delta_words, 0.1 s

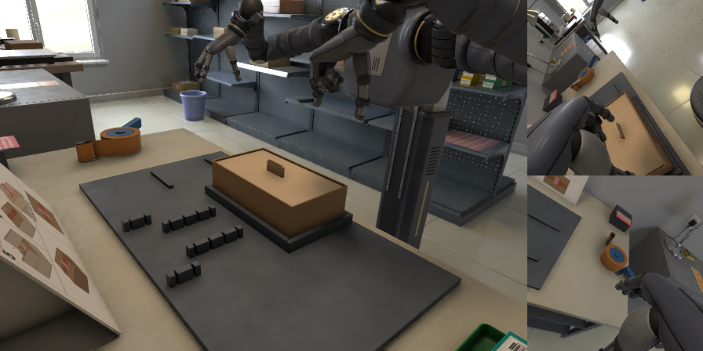R -126 195 1141, 0 100 0, -91 0 -41, 96, tips 15 -12 123, 21 106 124, 4 106 125, -13 107 122, -28 104 102. L 131 148 632, -1 100 1, 62 2 -78, 54, tips 15 1 124, 15 -94 125, 6 -44 74, -10 -40 65, -22 -39 58. Base. Camera 386, 1 41 91, 100 -3 0

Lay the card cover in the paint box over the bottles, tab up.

R right 0 L right 1 tipaway 0 open 1t500500500i500501500m500500500r500500501l500500501 B500500500
